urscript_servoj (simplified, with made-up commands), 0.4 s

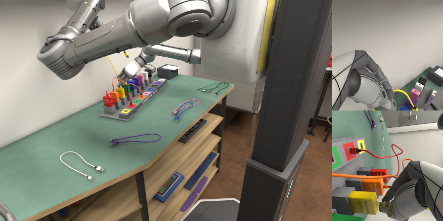R joints 42 18 -32 78 82 -57 -108, 716 38 948, 58 47 -66, -54 83 11, 0, tips 17 43 134, 18 58 136, 7 48 68, -11 46 60. L joints 58 39 -35 99 66 -67 56, 730 56 1206, -14 -56 -82, -97 23 1, 0, tips 19 -45 122, 20 -56 124, 7 -48 68, -11 -46 60. Torso joints 849. Base. Camera -247 642 1373, 63 -62 -48, -72 -69 -4
right: servoj([0.7246, 0.3113, -0.5644, 1.3682, 1.4386, -0.9983, -1.8767])
right: rq_move(255)
right: set_thumb([0.017, 0.043, 0.134])
right: set_index([0.018, 0.058, 0.136])
right: set_middle([0.007, 0.048, 0.068])
right: set_ring([-0.011, 0.046, 0.060])
left: servoj([1.0151, 0.6853, -0.6179, 1.7251, 1.1502, -1.1747, 0.9740])
left: rq_move(255)
left: set_thumb([0.019, -0.045, 0.122])
left: set_index([0.020, -0.056, 0.124])
left: set_middle([0.007, -0.048, 0.068])
left: set_ring([-0.011, -0.046, 0.060])
set_torso([0.849])
set_base([0.000, 0.000, 0.0000])

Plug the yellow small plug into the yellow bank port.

right: servoj([0.7341, 0.3160, -0.5828, 1.3996, 1.3750, -0.9992, -1.7257])
right: set_thumb([0.022, 0.080, 0.114])
right: set_index([0.026, 0.021, 0.113])
right: set_ring([-0.011, 0.046, 0.061])
left: servoj([1.0251, 0.6885, -0.6130, 1.7267, 1.1576, -1.1839, 0.9782])
left: set_thumb([0.023, -0.074, 0.105])
left: set_index([0.026, -0.030, 0.102])
set_base([0.000, 0.000, 0.0004])
